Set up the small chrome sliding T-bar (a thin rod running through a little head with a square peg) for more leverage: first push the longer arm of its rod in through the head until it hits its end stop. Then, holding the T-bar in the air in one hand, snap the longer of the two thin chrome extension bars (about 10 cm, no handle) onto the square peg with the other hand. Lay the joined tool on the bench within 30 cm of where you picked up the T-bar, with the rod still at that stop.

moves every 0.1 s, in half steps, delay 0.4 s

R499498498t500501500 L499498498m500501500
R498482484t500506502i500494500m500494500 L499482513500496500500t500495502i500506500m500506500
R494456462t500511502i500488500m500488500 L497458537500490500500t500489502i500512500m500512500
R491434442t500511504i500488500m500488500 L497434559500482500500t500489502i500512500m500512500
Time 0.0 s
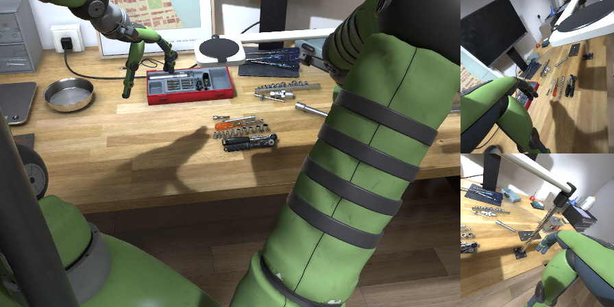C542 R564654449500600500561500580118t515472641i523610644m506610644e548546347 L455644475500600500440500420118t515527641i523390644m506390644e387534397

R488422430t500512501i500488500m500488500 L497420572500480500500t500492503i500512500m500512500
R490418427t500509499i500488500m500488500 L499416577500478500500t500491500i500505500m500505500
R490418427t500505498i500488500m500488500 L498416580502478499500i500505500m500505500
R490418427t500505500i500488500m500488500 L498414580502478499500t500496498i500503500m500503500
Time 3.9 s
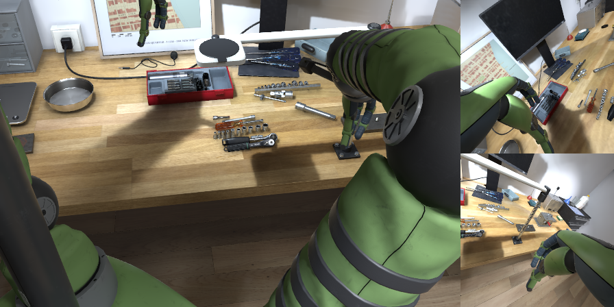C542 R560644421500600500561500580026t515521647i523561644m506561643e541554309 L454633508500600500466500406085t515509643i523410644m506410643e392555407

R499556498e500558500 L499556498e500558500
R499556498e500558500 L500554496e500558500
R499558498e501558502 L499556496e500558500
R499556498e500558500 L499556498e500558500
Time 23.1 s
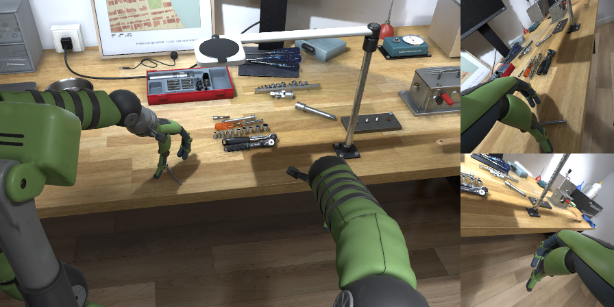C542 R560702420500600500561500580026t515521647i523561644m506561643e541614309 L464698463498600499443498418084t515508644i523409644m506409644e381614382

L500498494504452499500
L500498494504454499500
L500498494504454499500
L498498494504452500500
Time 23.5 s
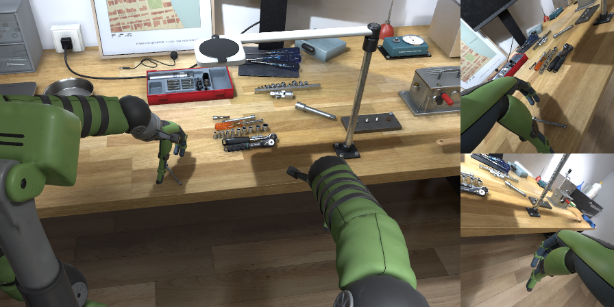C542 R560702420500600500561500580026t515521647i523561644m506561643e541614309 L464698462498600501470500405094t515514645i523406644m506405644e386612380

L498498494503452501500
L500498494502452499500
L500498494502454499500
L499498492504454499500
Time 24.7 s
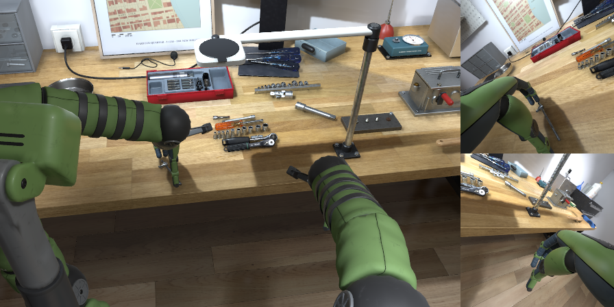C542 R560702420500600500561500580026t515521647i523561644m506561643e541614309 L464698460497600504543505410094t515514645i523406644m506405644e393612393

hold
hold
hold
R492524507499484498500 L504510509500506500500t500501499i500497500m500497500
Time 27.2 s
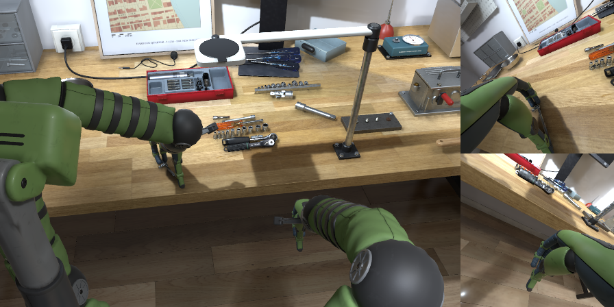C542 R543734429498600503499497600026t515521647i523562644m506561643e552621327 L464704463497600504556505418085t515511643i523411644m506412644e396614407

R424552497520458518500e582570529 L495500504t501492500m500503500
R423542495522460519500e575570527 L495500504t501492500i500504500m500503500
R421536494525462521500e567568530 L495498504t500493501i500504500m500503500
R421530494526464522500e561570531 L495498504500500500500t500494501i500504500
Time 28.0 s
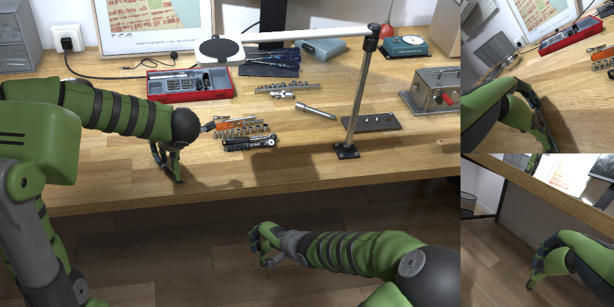C542 R520750430479596518459475588026t515521647i523562644m506561643e571637336 L463703465497600504556505418069t515502646i523419644m506416644e396614406

R430494490534476528500 L496500506t500494501i500505500m500505500
R433486491534478528500 L496500506t500494501i500505500m500505500
R436480490537480529500 L495498504t500493501i500506500m500506500
R443474490537484529500 L495498504t500497500i500503500
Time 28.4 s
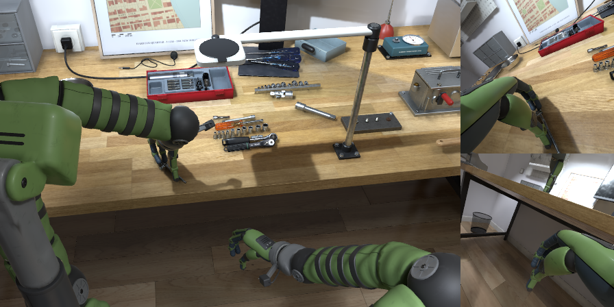C542 R507753430463589527449456574026t515521647i523562644m506561643e579647341 L463703465497600504556505418056t515495647i523426643m506422643e395614406

R447468490537486529500 L495498504
R454460492537490531500 L495498504t500498500i500502500m500503501
R459456492537492531500 L495498504498502501500t500496500i500503500m500503500
R467452491540494532500 L495498504t500495500i500504500m500504500
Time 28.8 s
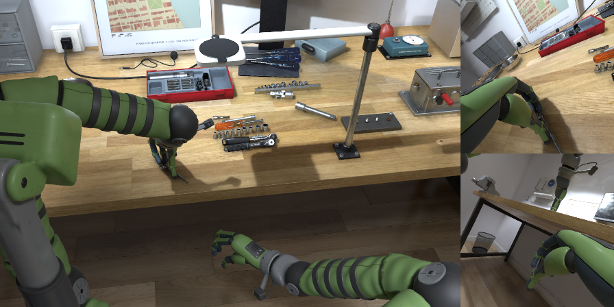C542 R495750429445574539450433555026t515521647i523562644m506561643e587661345 L462703466497600504556505418041t515488647i523433643m506430643e395614405

R471448492539496530500 L495500504t500493500i500505499m500504499
R479446491537500531500 L495500504499500498500t500493500i500506499m500505499
R484444491537502531500 L495498504t500496500i500504500m500504500
R493442492538504533500 L495498504t500497500i500503500m500504500
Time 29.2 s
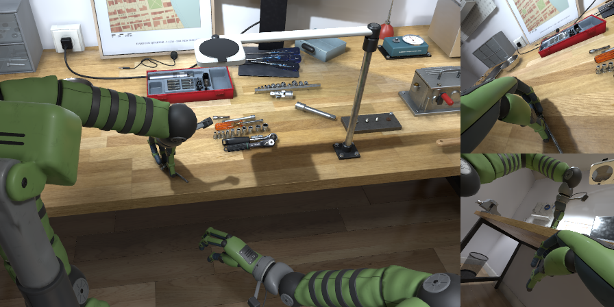C542 R488743429433557548458418539026t515521647i523562644m506561643e590670347 L461703467497600504556505417037t515486647i523435643m506433643e395614405

R497440493538506533500 L495498504t500501500i500501501m500503501
R505438492538508533500 L495498504t500500499i500501501
R509438490536510533500 L495498504t500499500i500502501m500502501
R518440491536512533500 L495498504497500499500m500502500
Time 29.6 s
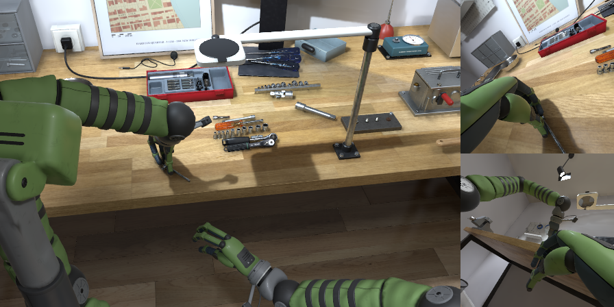C542 R484733428425534557473406521026t515521647i523562644m506561643e594681348 L461703468498600503556504417024t515479647i523441642m506438642e395614405

R522442492535514532500 L495498504t500497500i500503499m500503499
R529444491534516532500 L496498506m500503500
R529448498531516531500 L495498504t500498500i500502500
R519462523524512523500 L497498503t500497500i500502500m500502500
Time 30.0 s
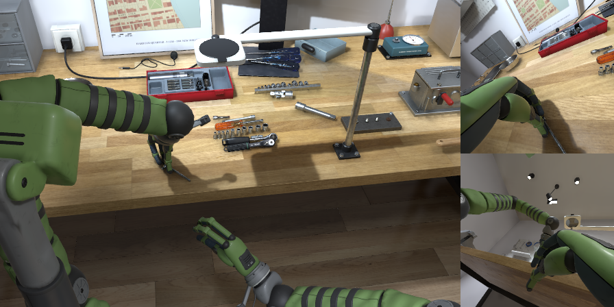C542 R485722427424508565491400501026t515521647i523562644m506561643e597693348 L460703469498600503556504417021t515478647i523443643m506441643e395614404

R506478549 Li500502500m500502500
R497490548 Li500502500
Lt500497500i500503500m500502500
R498498511
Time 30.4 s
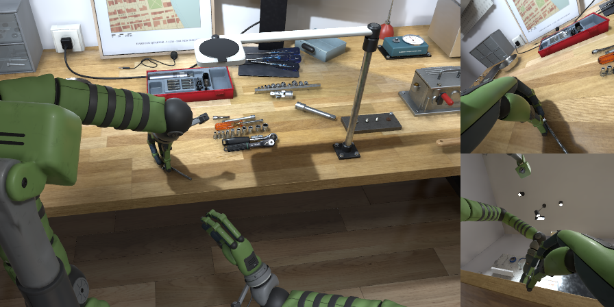C542 R489712427431483570507402484026t515521647i523562644m506561643e598704348 L460703470498600502556502417016t515476647i523446643m506444643e395614404

Lt500496500m500502500
Li499503499
Lt501496500i499504499m500502500
Lt501497500i499503499m500501500
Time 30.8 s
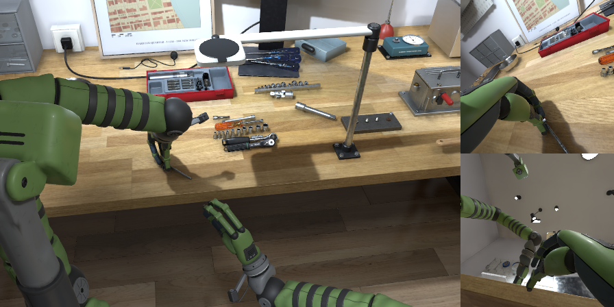C542 R490710433433478571511403479026t515521647i523562644m506561643e596709353 L460703470498600502556502417012t515474647i523448643m506447643e395614404

Lt500499500i500501500m500499500
Lt500501500i500499500
Lt500502500i500498500m500497500
Lt500503500i500497500m500497500
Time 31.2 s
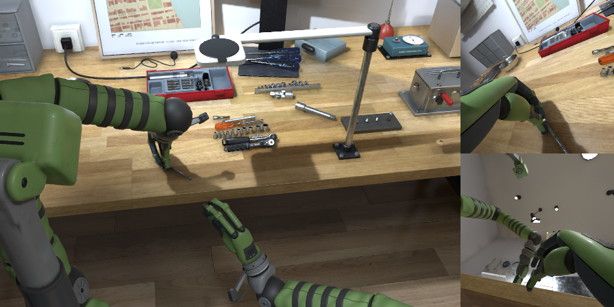C542 R490710434433478571511403479026t515521647i523562644m506561643e596709353 L460703470498600502556503417010t514473647i523448644m506449643e395614404

hold
hold
Lt500499500i500499500m500499500
Lt500501500i500497500m500497500
L499496498t500502500i500495500m500494500
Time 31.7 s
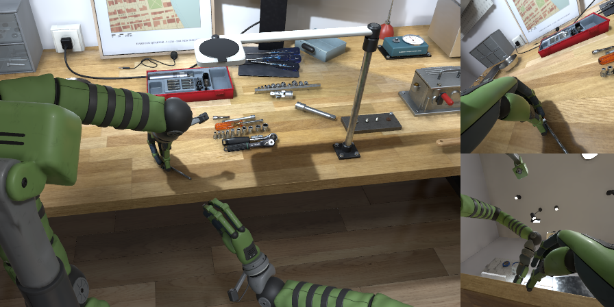C542 R490710434433478571511403479026t515521647i523562644m506561643e596709353 L460703470498600502556502417017t514477647i523445644m506445643e395614404

L499490498t500503500i500495500
L499472498
L497458499499502498500t501498500i500503500m500502501
L495460504499514498500i500502500m500501500
L492476507498530501500t501493500i500504499m500501499
L491490510498540501500t500501500i500501500m500501500
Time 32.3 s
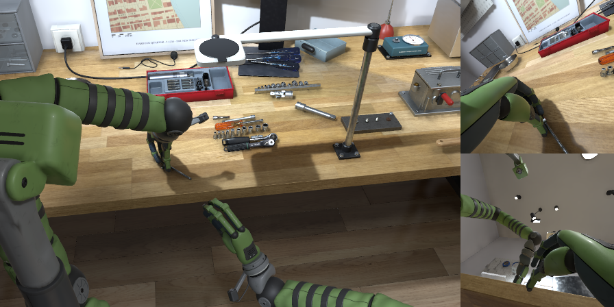C542 R490710434433478571511403479026t515521647i523562644m506561643e596709353 L460702470498600502556502417024t514478647i523439644m506439643e394614404

L492496512496544501500t500497500i500503499m500502500e495490446
L490498512498546501500t500501500i500500501m500501501e497492448
L490498512498548501500t500498500i500501500
L490498512498548501500t500501500i500499501
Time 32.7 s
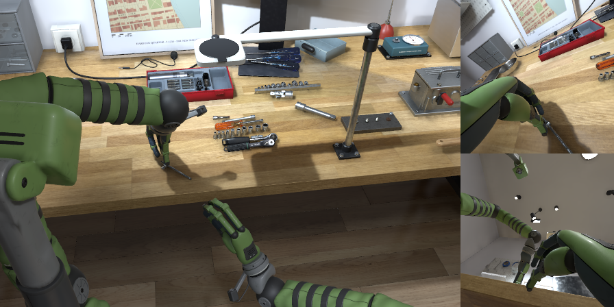C542 R490710434433478571511403479026t515521647i523562644m506561643e596709353 L459697471499600501548502412018t515474647i523443643m506441643e393612397

L490498512497546499500m500501500
L490498512497546499500i500499500
L492500512496546500500
L492500512496548501500
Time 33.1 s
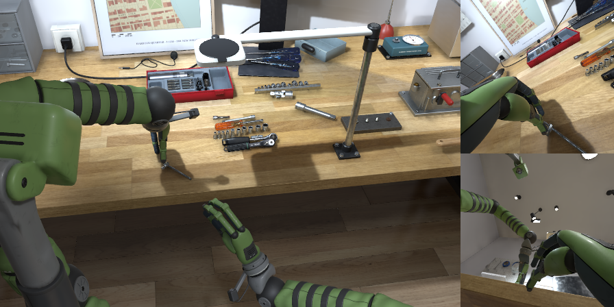C542 R490710434433478571511403479026t515521647i523562644m506561643e596709353 L458697473498600500528500404017t515474647i523443644m506442644e393611391

L492500512496548501500
L490498512498548501500
L490498512497546499500
L490498512497546499500
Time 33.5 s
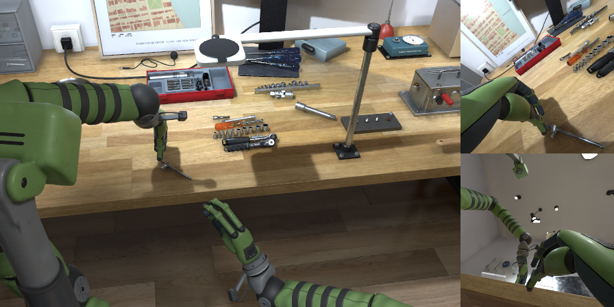C542 R490710434433478571511403479026t515521647i523562644m506561643e596709353 L456697475498600498502498400017t515475647i523443644m506443644e391611386

L490498514497546499500
L490500514498548501500
L490500514498548501500
L492500512498548501500
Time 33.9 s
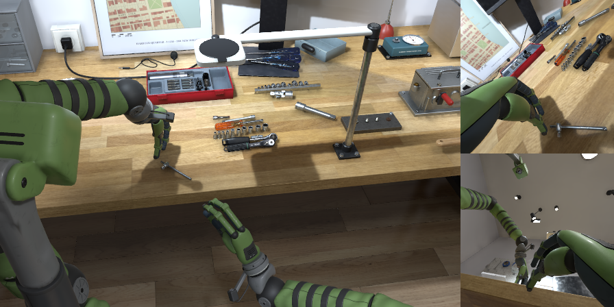C542 R490710434433478571510403479026t515521647i523562644m506561643e596709353 L455698477497600497476496403017t515475647i523442644m506443644e389612385

L492500512496546501500
L492498512496548501500
L490498512496548501500
L490498512497548499500
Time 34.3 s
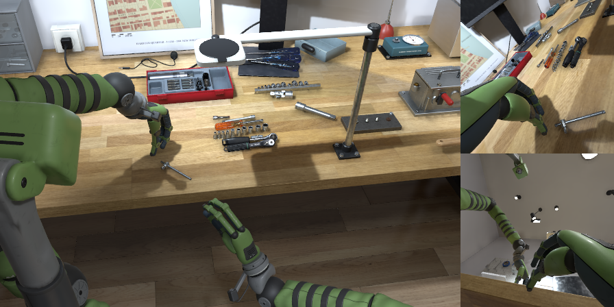C542 R490710434433478571510403479026t515521647i523562644m506561643e596709353 L454698479496600496452495412017t515475647i523442644m506443644e387612387

L491500510497544499500
L494498507498532501500
hold
L498498501500508500500
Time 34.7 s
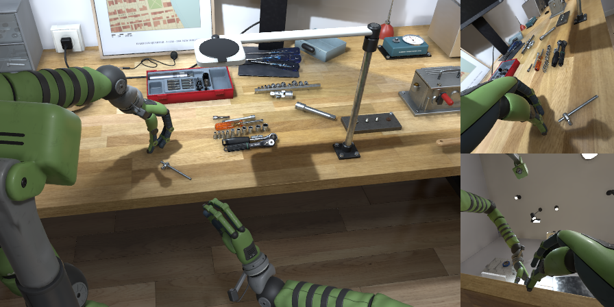C542 R490710434433478571510403479026t515521647i523562644m506561643e596709353 L452698481494600495429492430017t515475647i523442644m506443644e385614392

hold
hold
hold
L504498494502484499500t500504500i500497500m500497500
